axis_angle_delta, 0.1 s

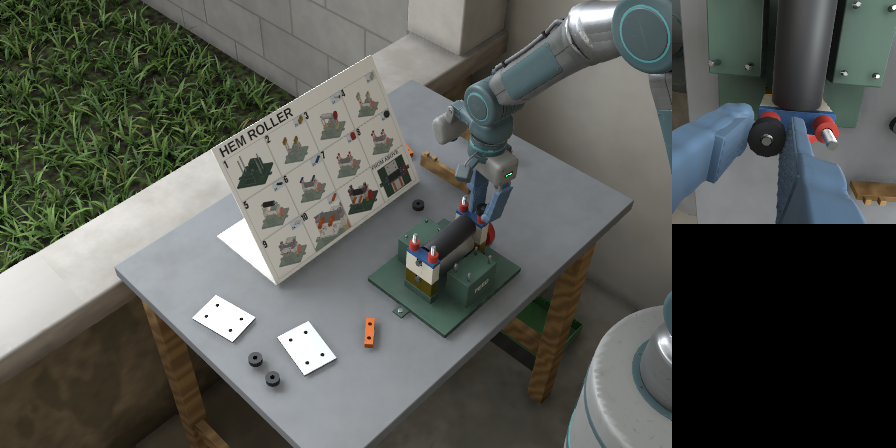R 503 -21 151, 0 0 -100, 99 -11 0, 24. Base. Camera -177 817 1189, 56 -42 -72, -62 -78 -3

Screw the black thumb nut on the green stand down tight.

position: -0.3 -0.6 0.0; rotation: 0.00 0.00 -1.00 30.5; gripper: 0.0
base: 0.0 0.0 0.0
